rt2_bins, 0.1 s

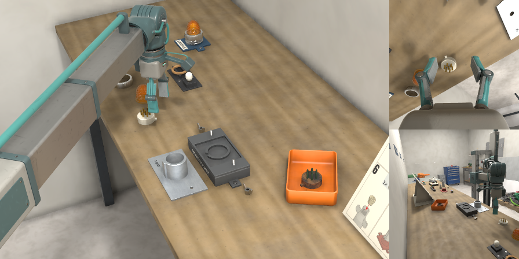R 744 -608 81, -1 0 -100, -76 65 0, 66. Base. Camera -614 -218 971, 77 -27 -57, -38 -92 -7

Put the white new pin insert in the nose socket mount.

0 136 132 123 130 128 130 80 128 128 128
